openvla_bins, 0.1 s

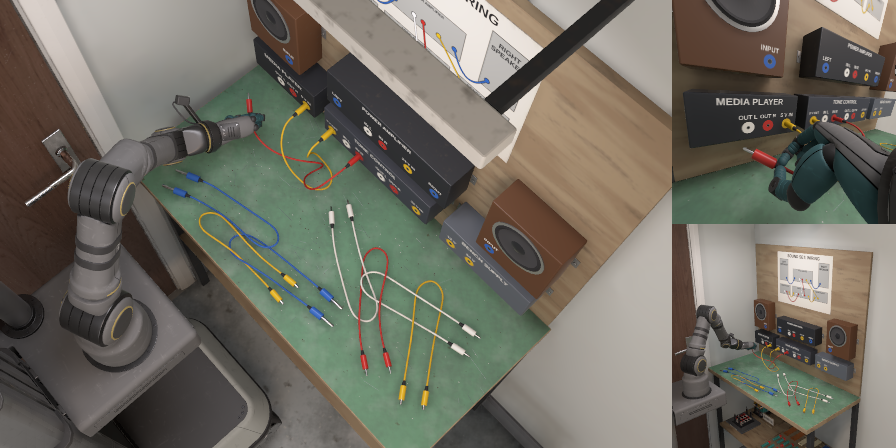R -173 -226 1709, 26 -35 90, 96 2 -27, 0, tips 14 29 91, 16 41 91, 6 38 52. Base. Camera 1593, 0 -39 -92

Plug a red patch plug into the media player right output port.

130 128 127 125 129 142 0 128 128 128 128 128 128 128 128 128 128 128 128
